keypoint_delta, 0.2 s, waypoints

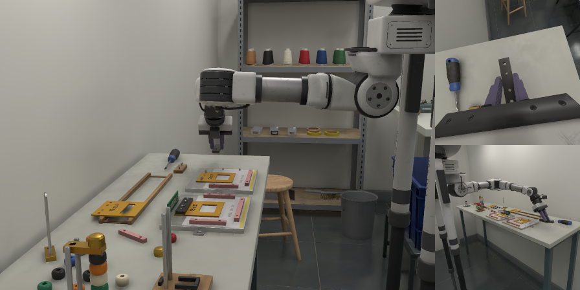R -5 355 1648, 4 83 56, 100 1 -9, 23. Base. Camera 425, 0 21 98, 100 1 0

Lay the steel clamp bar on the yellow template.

R485491436527500496480500500 B500500500
